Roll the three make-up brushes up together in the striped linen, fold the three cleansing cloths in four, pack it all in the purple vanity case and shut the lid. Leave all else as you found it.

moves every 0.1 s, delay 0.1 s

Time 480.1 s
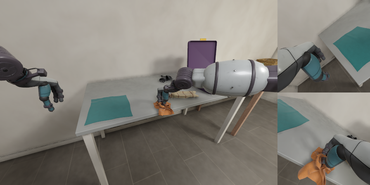C528 R545596394499600501465498594000t522551651i530571654m507569654e649521304 L401569353500600500523500403056t521480653i530404655m505404655e348545232 E484528

R499500503t500493501i500503500m499505500
R499499504t499492502i500502501m500504501
R499499504t499488502i500506501m500507501
R498499504t499493501i500503500m500502500
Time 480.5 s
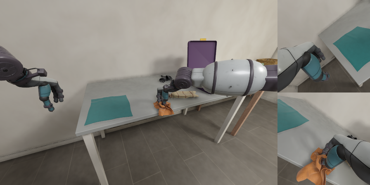C528 R544596395499600501465498594008t521545653i530573655m506573654e648521305 L401569353500600500523500403056t521480653i530404655m505404655e348545232 E484528

R498499505t500491500i500504500m500504500
R499499504t500496500i500501500m500500501
R499498503i500503500m500503500
R499497503m500502500
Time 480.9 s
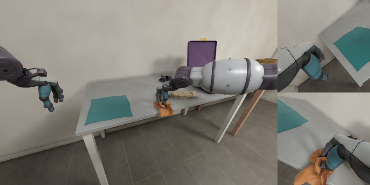C528 R544595397499600501465499594020t521536653i530577655m506577655e647520306 L401569353500600500523500403056t521480653i530404655m505404655e348545232 E484528

R499496502t500497500i500505500m500506500
R500494501t501500500i500502500m500502500
R500489500502500500500t500497500i500504500m500504500
R500484499503500501500t500495500i500506500m500506500
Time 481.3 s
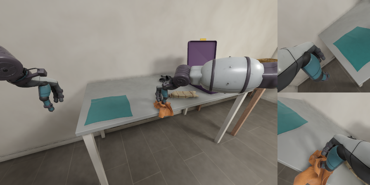C528 R543593397499600502465498594026t521535653i530581654m506581655e647520307 L401569353500600500523500403056t521480653i530404655m505404655e348545232 E484528

R500479498504500501500t500491500i500509500m500509500
R502476496506500502500t500489500i500511500m500510500e510501489
R504476491510500503500t500489500i500511500m500511500e518509482
R506479485513500505500t500491500i500509500m500508500e523514476
